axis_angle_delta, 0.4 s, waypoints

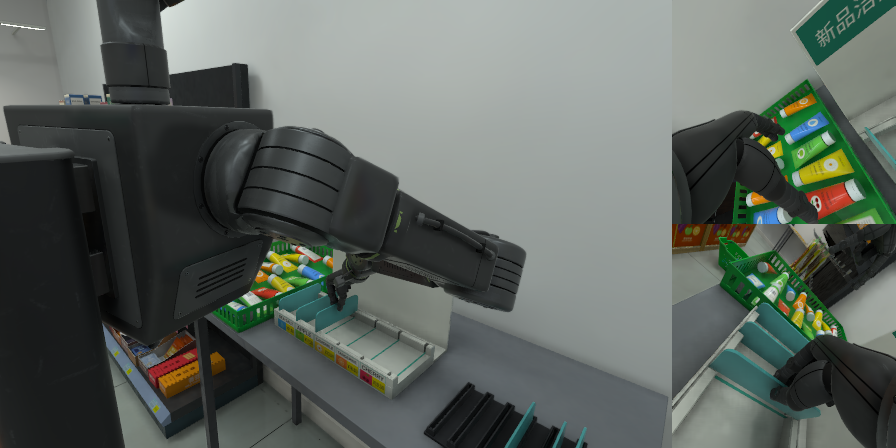R 486 -7 88, 8 2 -100, 35 94 5, 0, tips 12 32 105, 20 42 106, 5 45 106, -8 35 48, -18 34 44. L 548 225 213, -2 2 -100, -100 0 2, 81, tips 13 11 103, 20 -89 104, 5 -89 105, -9 -33 56, -18 -32 50. Base. Camera -206 -424 535, 82 50 -28, 53 -85 1

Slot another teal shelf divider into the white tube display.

right position: -0.1 0.0 -0.8; thumb: 0.7 3.8 -2.4; index: -0.5 -1.6 -0.8; middle: -0.2 -1.8 -1.1; ring: 0.0 0.0 0.0; little: 0.0 0.0 0.1
left position: 0.0 0.0 0.0; thumb: 0.0 0.0 0.0; index: 0.0 0.0 0.0; middle: 0.0 0.0 0.0; ring: 0.0 0.0 0.0; little: 0.0 0.0 0.0
base: 0.0 0.0 0.0
